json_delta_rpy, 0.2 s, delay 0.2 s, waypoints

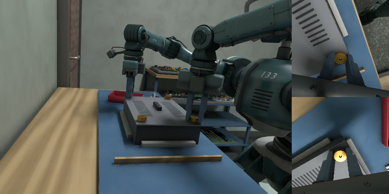R 530 -113 89, 0 0 -100, -30 -95 0, 24. L 382 123 89, 0 0 -100, -80 61 0, 22. Base. Camera 648 643 272, -22 -94 -24, -97 20 10

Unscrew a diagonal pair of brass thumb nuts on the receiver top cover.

{"right": {"position": {"x": -0.6, "y": 0.5, "z": -0.6}, "rotation": {"roll": -0.1, "pitch": 0.6, "yaw": 46.3}, "grip": 0.00}, "left": {"position": {"x": -1.4, "y": -0.2, "z": -0.6}, "rotation": {"roll": 0.5, "pitch": 0.5, "yaw": 45.2}, "grip": 0.00}, "base": {"forward": -0.5, "left": -0.2, "turn_left": 0.0}}
